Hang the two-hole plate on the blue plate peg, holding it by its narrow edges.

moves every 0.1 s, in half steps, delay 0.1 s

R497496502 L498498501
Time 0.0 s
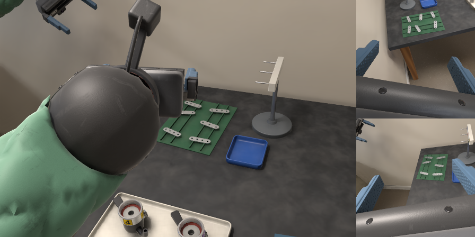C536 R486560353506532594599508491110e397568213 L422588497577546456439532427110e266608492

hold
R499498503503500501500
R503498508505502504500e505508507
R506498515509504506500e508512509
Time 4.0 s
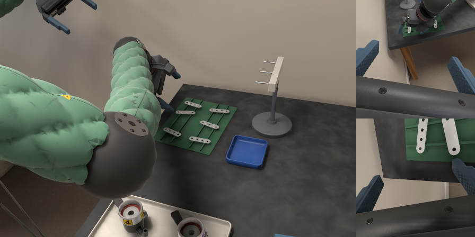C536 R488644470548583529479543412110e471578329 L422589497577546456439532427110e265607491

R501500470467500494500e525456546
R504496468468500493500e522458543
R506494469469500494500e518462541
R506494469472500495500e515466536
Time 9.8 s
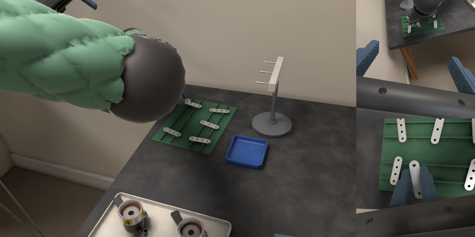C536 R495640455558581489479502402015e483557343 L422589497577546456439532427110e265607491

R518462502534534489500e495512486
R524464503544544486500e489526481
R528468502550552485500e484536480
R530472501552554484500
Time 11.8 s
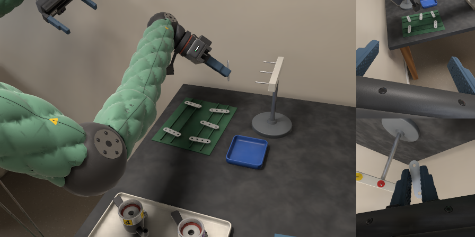C536 R528621457578559480490544589015e457592344 L422589497577546456439532427110e265607491

R544492494549552483500e478508549
R552492491547550484500e487500548
R558492489542542488500
R556494486528528491500
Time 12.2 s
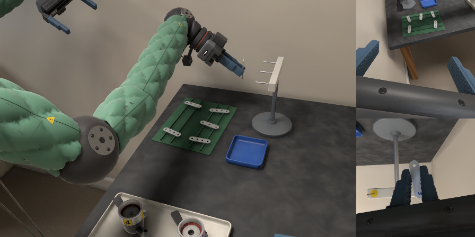C536 R539620455576559471529510595015e453594352 L422589497577546456439532427110e265607491

R547494487514512495500
R534494489
R519494492
R507496495500500500500
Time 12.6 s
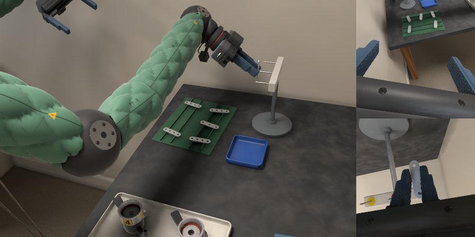C536 R548620454575560470537500593015e453593355 L422589497577546456439532427110e265608491

hold
hold
hold
R501494494
R503492493
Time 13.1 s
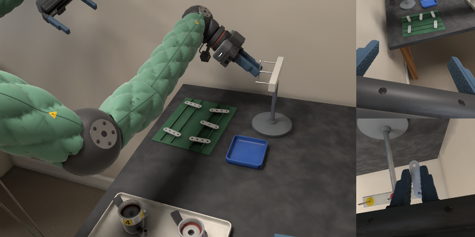C536 R548620453574560470538500593015e453593356 L422589497577546456439532427110e265608491

R505494494
R505496494
R508496494
R510496493
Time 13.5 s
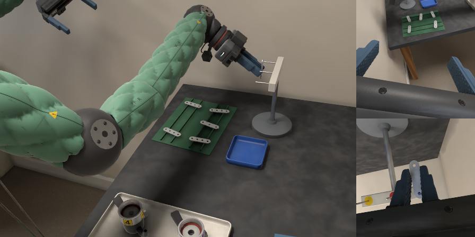C536 R550620453574560470538500593015e454592355 L422589497577546456439532427110e265608491

R515496490
R518496487
R519496489
R516498491
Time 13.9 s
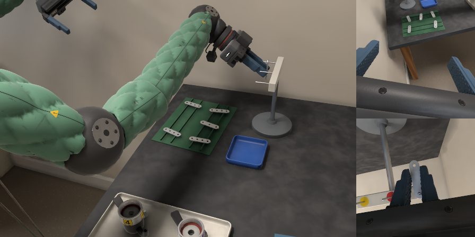C536 R553619451574560470538500593015e455592355 L422589497577546456439532427110e265608491

R512498492
R507496495
hold
hold
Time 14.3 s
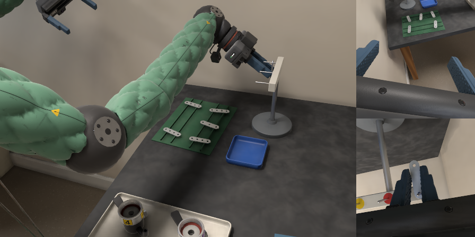C536 R556620450574560470538500593015e456591355 L422589497577546456439532427110e265608491

hold
R498496497500500500519
hold
hold
hold
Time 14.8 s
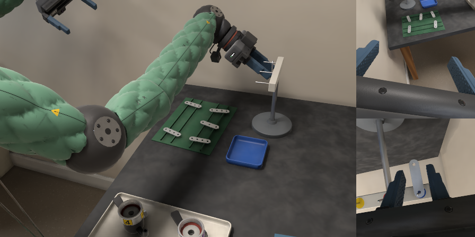C536 R556619450574560470538500593034e456591355 L422589497577546456439532427110e265608491

R494494499
R485490503
R468482510e498498511
R451476517e494500512
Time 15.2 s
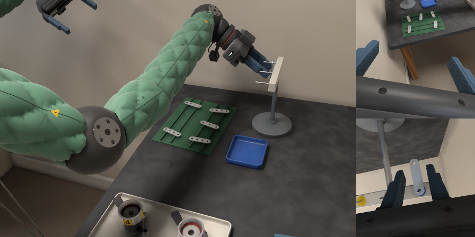C536 R554618451574560470538500593034e455591355 L422589497577546456439532427110e265608491

R440470522500500500536e489504515
R435468526e486508519
R440470522500500500540e488506521
R449476518500500500540e489504520
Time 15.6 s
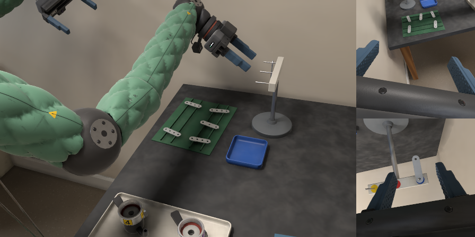C536 R541613456574560470537500593073e453593356 L422589497577546456439532427110e265607491

R464480511500502500530
R477488506
R490490502
hold
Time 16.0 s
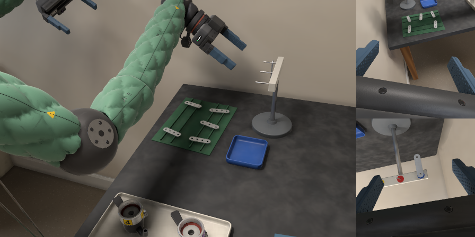C536 R535610459574560469538500593110e451594357 L422589497577546456439532427110e265607491

R498496497
hold
hold
R499496498
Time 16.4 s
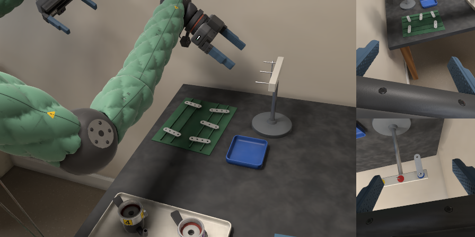C536 R535610459574560469538500592110e451594357 L422589497577546456439532427110e265607491

hold
hold
hold
hold
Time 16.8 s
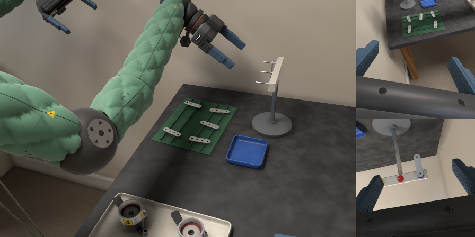C536 R535610459574560469538500592110e451594358 L422589497577546456439532427110e265607491

done
